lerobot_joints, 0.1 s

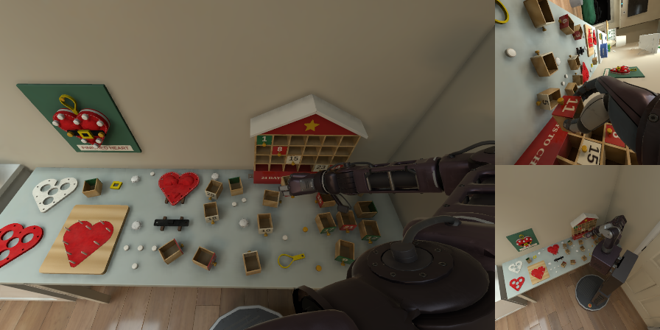R joints 38 82 -86 102 5 6 9, 400 -333 916, 55 -16 -82, 28 96 0, 41, tips 13 14 105, 20 67 105, 6 67 105, -8 34 48, -18 34 43. Torso joints 807. Base. Head -26 52. Camera 119 -36 1521, 56 -27 -79, -44 -90 0
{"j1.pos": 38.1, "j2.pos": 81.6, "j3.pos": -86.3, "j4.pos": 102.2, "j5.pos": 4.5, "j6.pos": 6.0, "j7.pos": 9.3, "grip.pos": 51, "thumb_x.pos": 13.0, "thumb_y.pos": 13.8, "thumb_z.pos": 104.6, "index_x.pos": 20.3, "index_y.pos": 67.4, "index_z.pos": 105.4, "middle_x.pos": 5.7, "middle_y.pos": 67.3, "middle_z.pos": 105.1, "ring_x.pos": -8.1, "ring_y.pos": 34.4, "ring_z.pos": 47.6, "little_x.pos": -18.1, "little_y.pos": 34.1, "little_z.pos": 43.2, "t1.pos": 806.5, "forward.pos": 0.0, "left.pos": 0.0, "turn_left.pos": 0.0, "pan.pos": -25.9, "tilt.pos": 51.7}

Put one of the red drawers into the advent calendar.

{"j1.pos": 44.0, "j2.pos": 88.7, "j3.pos": -89.4, "j4.pos": 106.5, "j5.pos": 2.0, "j6.pos": 4.9, "j7.pos": 16.8, "grip.pos": 32, "thumb_x.pos": 14.0, "thumb_y.pos": 32.8, "thumb_z.pos": 100.6, "index_x.pos": 18.8, "index_y.pos": 59.1, "index_z.pos": 104.5, "middle_x.pos": 5.4, "middle_y.pos": 58.5, "middle_z.pos": 103.2, "ring_x.pos": -8.1, "ring_y.pos": 35.4, "ring_z.pos": 46.6, "little_x.pos": -18.1, "little_y.pos": 35.1, "little_z.pos": 43.2, "t1.pos": 806.5, "forward.pos": 0.1, "left.pos": 0.1, "turn_left.pos": 0.0, "pan.pos": -25.7, "tilt.pos": 51.6}
